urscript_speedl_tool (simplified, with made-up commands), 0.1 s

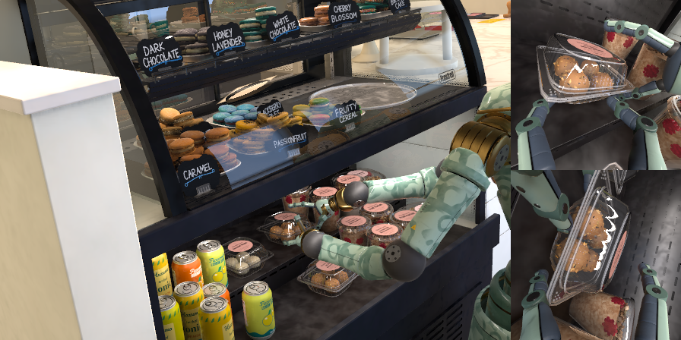R 54 698 1532, -86 45 25, -46 -89 1, 83, tips 0 -55 94, 0 49 97. L 48 715 1474, -17 28 94, 94 -23 24, 51, tips 0 17 96, 0 -45 95. Camera 1342, -3 33 94, 99 10 0

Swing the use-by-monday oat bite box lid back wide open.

right: speedl(in_tool([0.000, 0.000, 0.000, 0.00, 0.00, 0.00]), a=5)
right: rq_move(17)
right: set_thumb([0.000, 0.000, 0.000])
right: set_index([0.000, 0.000, 0.000])
left: speedl(in_tool([-0.020, -0.003, 0.004, 0.06, 0.02, 0.11]), a=5)
left: rq_move(104)
left: set_thumb([0.000, 0.014, 0.003])
left: set_index([0.000, -0.021, -0.002])
